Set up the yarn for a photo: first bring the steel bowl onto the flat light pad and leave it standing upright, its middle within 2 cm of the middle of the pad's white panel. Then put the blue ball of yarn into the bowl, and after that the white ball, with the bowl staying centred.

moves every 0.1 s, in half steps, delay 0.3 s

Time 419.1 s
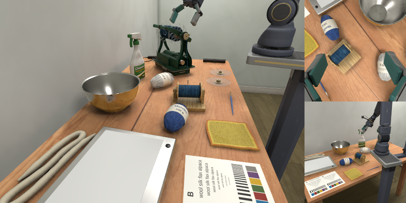C528 R530522453456581462433498574096e600431434

hold
R496504496
R489508491502500500500
R478518480504502500500
R464528469508504499460
R451538458510504499460
R440548447512506499460
R434552443512506499460
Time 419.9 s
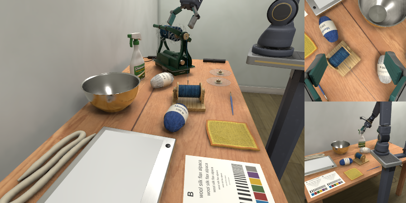C528 R526525450455582465433496574095e599432434

R433554440514506499464
R431554440514506499500
R429552440514506499500
R431552440514506499500
R431554440514506501500
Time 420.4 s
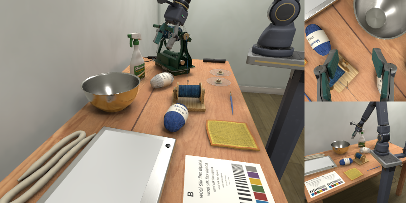C528 R509539435456587477437488577055e586435435

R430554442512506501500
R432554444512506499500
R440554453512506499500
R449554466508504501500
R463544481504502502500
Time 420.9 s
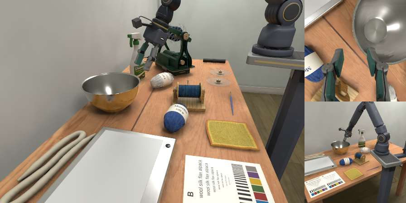C528 R489554419456589490441480578042e564445424

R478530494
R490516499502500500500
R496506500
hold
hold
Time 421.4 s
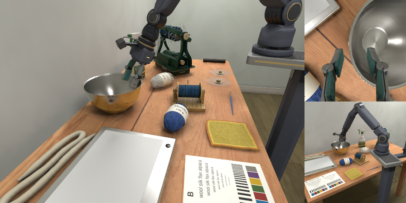C528 R479566412456590496443475578042e552457411

R506500496
R513502489
R524502480
R534502471
R539504467
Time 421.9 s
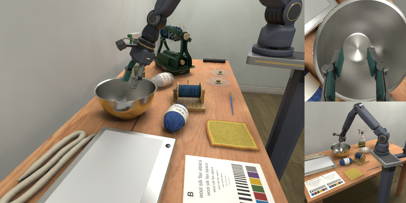C528 R480566411456590497443475578042e552458410

R539504469
R528502476
R517502485
R508502495
hold
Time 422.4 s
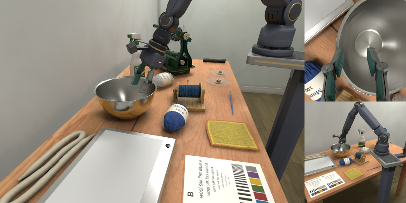C528 R489567404456590497443475578042e556454407

hold
R500500500
hold
R506500496
R513500491
R520506481
R522516478
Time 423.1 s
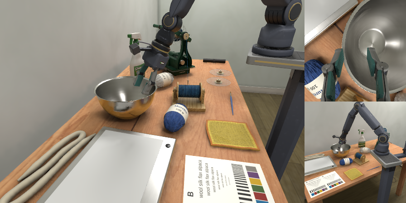C528 R491567402456590497443475578042e557454406

R505532484
R485548493
R476552498
R478544500500500500460
R486530499500500500460
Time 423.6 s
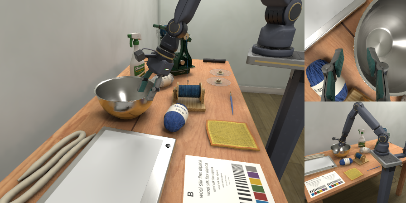C528 R494573398456590497443475578042e556455406

R492518497500500500460
R494508500
hold
R500500502500500500464
hold
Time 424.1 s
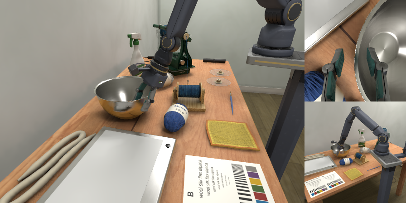C528 R489582398456590497443475578039e548464407

hold
hold
R500500500500500502500
hold
R500498500
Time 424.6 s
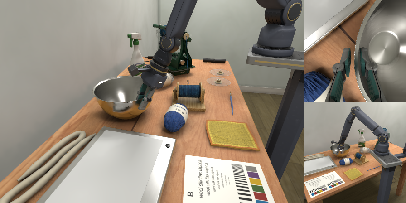C528 R489582398457590497443475578016e547464407

hold
hold
hold
hold
R500496500
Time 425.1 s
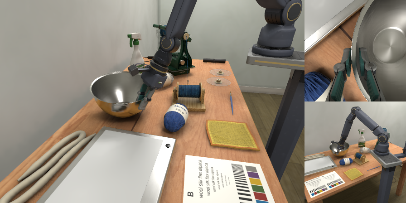C528 R489582398457590496443476578013e547464408

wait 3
R500490500
R500480500
R498466496
R495452492
R491448485
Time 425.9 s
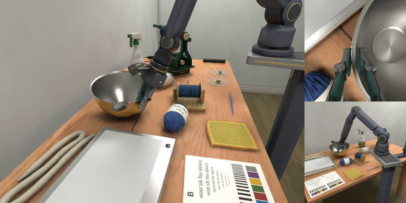C528 R489581398457590496443476578013e547464408

R489450481
R491462483
R495478490
R496490496
hold
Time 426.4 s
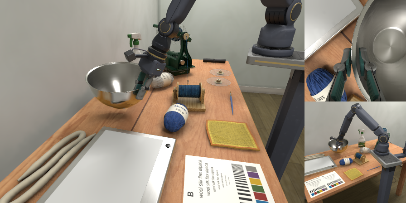C528 R488569395457590496443476578013e556458398

hold
hold
hold
R500500500504500502500
R500502502
hold
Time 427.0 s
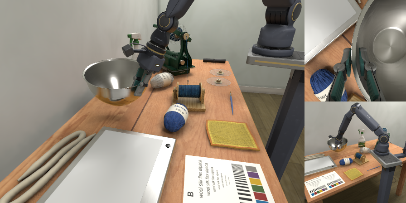C528 R487567393456590496443476578013e558457395

R502500500
hold
hold
R501498492502498502500
R504498480500494500500
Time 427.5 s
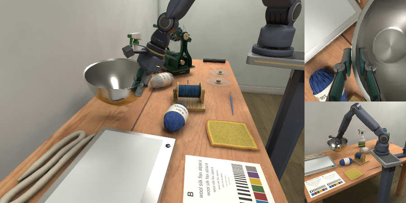C528 R487567393456590497443475578013e558457395

R507498462500488500500e500496506
R512496447500484500500e502496504
R516496427498480498500e505500492
R517496411496474498500e505502488
R520496403496470498500e503504488
R522494399496470498500e499508490
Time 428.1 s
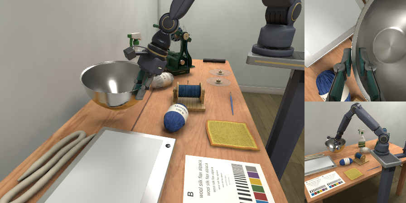C528 R488567385457590493436476573013e559457395

R522494399496470498500e495510492
R520496399496470498500e491516493
R520496399496470498500e487520491
R520496401496470498500e485524489
R519508411496474498500
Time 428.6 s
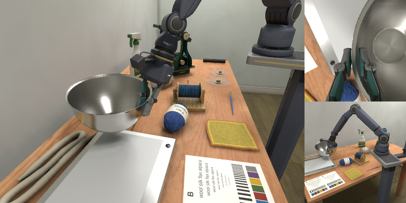C528 R494566358466591478418482554013e558458393

R516520425496478500500
R510534455498486502500
R503542482500492502500
R500536498
R500522502
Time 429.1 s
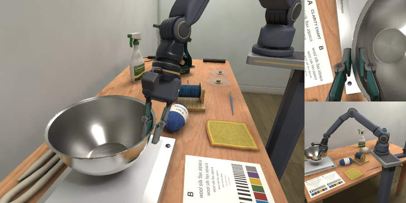C528 R499568333477591466406488530013e553466390

R500510502
hold
R500500500500500502500
R500498500
R500500500498500500529
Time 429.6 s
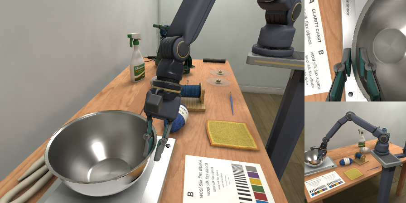C528 R500576330479591465405488527013e550472388

hold
hold
hold
hold
hold
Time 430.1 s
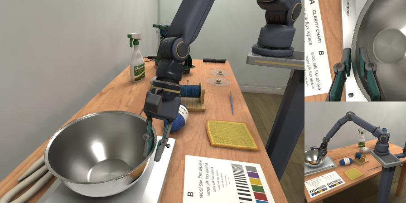C528 R499576330479591464405488527016e550472388

hold
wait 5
R500498500
hold
hold
hold
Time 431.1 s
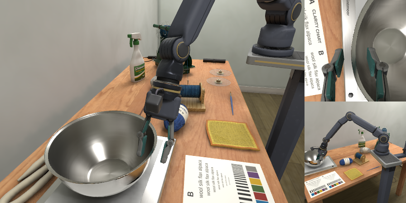C528 R500576330478591464405488527042e550472388

R500492500
R504480502
R507460507
R511442513
R520436532502502500500
R528442550504502502540
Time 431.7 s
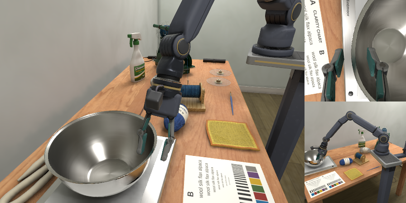C528 R500574331478591464405488527042e551471389

R534466571506504502540
R537494587508506503540
R539510593508506503540
R541514594508506505540
R539516591508506505540
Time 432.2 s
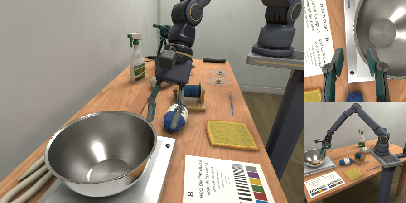C528 R506559342476591467405486529042e560455396

R539516591508506503540
R541518592508506503533
R541518592510506505500
R539518591510506505500
R537520591508506505500e504492520
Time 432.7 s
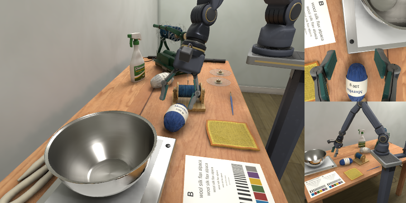C528 R517563368471592475408480533072e566447406

R535526589508506503500
R530534581508506503500
R513546559506506502500
R499552534504504502500
R495542516504500500500
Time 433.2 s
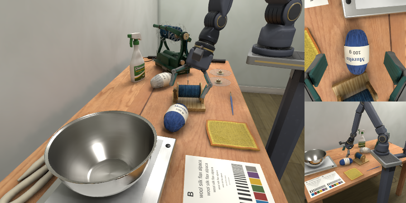C528 R528569393465592483411473537096e567444413

R494526504
hold
R498502498
hold
R500500500
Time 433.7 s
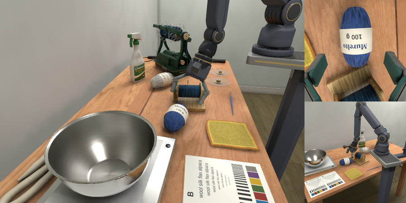C528 R529580402464592487412471538096e556453412

R500502500
R498508500
R494514500
R488528501
R484540501500498500500
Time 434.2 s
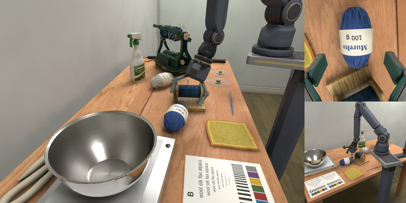C528 R529580402464592487412471538096e556453412

R482544499e465544491
R482544497e469544487
R482544495e471542490
R484540495500498500460e475540492
R490528495500498500460
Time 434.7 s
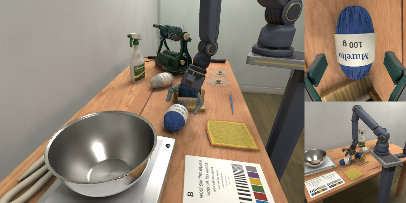C528 R525590402464592487412471537096e548462411

R494518498500500500460
R496508498
hold
R500500500500500500460
R500500500500500500460
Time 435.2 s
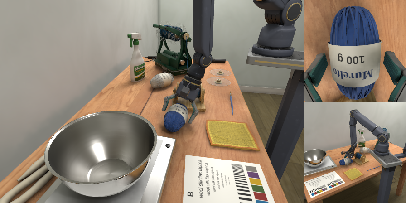C528 R522598401464592487412471536093e542471409

hold
hold
hold
hold
hold
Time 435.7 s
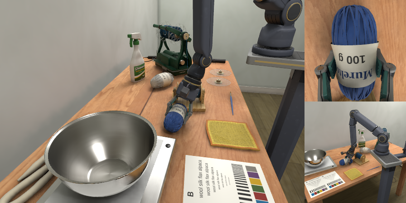C528 R522598401464592487412471536054e542471409

R500494500
R500482500
R498466498
R496448494
R495430490
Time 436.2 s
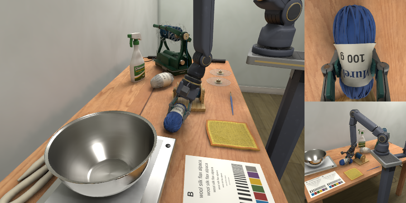C528 R522597401464592487412471536043e543470409

R493422485
R491430483
R493444485
R495462492
R496476496
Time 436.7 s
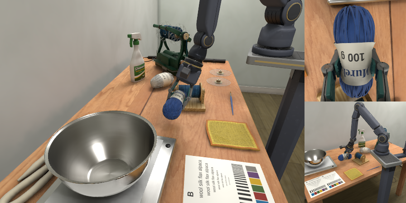C528 R521580398464592487412471536043e553456411

hold
R500498498
hold
hold
R500490502
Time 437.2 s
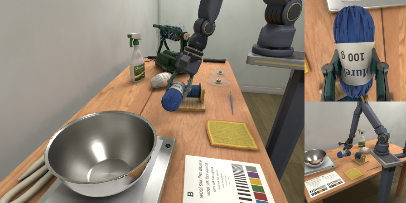C528 R520572396464592487412471536043e561448412

R500476500
R496454496
R489440487
R467442465
R446452444
R435470431500498500500
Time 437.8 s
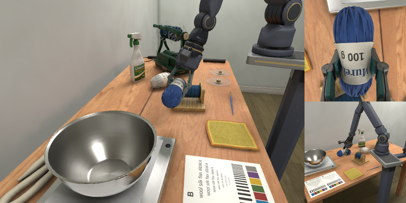C528 R519567396464592487412471537043e566445413

R432486424e475526462
R430492424
R428494424
R428494422
R428494420498498502500e461546467
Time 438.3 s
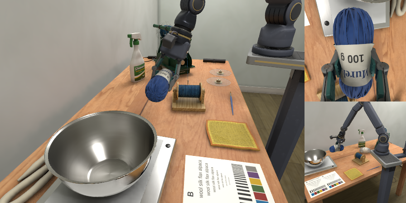C528 R505556380465593486411471536043e568445406

R428498422e456554472
R428504426500498502500e452564474
R431522428e450578470
R435544437
R446568448
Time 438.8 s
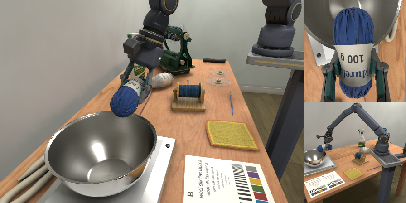C528 R485555359465592486411471535043e558458395

R457586462498498502500
R470594480
R481594490
R488580497
R494562502500500502527
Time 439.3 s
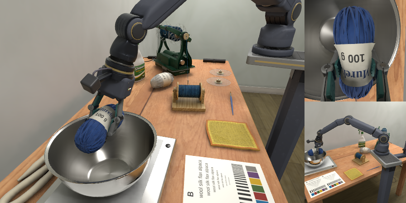C528 R469569343465593486410471534043e546483386

R496540502
R496526500498500500500
hold
R500504502
hold
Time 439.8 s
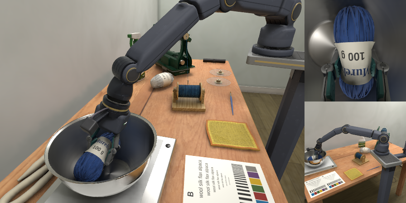C528 R465588341464592486411470534043e542500384

hold
hold
hold
hold
R504490500
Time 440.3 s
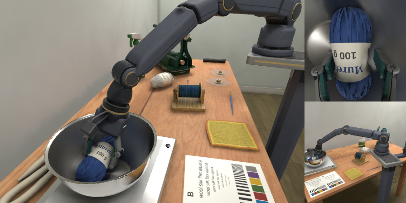C528 R465590341464592485411471534069e542502384

R508476501
R512454501
R516434501
R519416508502504500500
R522406520502506498500
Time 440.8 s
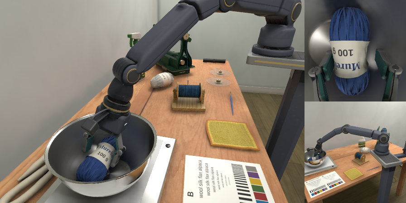C528 R466587341464592485411471534070e542498384

R529408538502508498500
R533420559502510498526
R536444577502510496500e531418543
R537466593502510496500e526430548
R538486599504510498500e524442546
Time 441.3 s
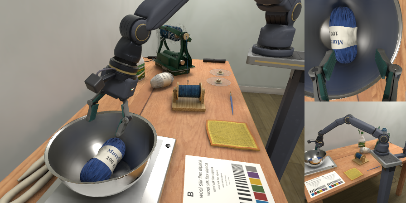C528 R472564346464592487412471537070e549476387

R536500603504512498500
R534508605502512496500
R534510605502510496500
R536510603502510498500
R536508603504510498500
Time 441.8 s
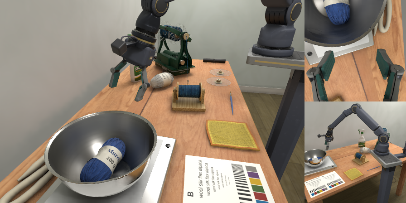C528 R483556371464593493416471545077e557457399

R534508603504510498500
R534510603502510498500
R534510601502510496500
R534508601502510496500
R536508603502510498500
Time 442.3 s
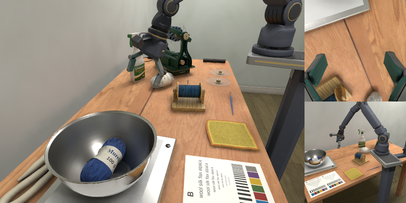C528 R492558400465594498420471553096e561449411

R536508603504510498500
R534510601504510498500
R534510601502512498500
R536508603502512498500
R534508603502510498500
